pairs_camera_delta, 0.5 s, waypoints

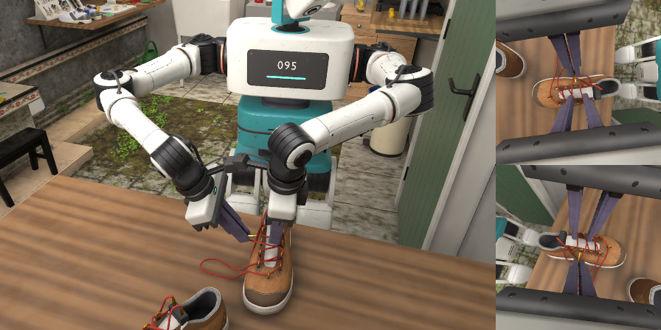R -11 153 854, 48 64 60, -13 73 -68, 4. L 59 143 832, -5 68 74, 13 -73 68, 25. Base. Camera 695, 1 -84 -54

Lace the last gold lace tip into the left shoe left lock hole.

R: position x=+3 y=+5 z=+3 rotation rx=+0.0 ry=+0.2 rz=+0.2 grip=-4 | L: position x=-4 y=+2 z=+2 rotation rx=+0.0 ry=-0.1 rz=+0.1 grip=-15 | base forward=+0 left=+0 turn_left=+0.0
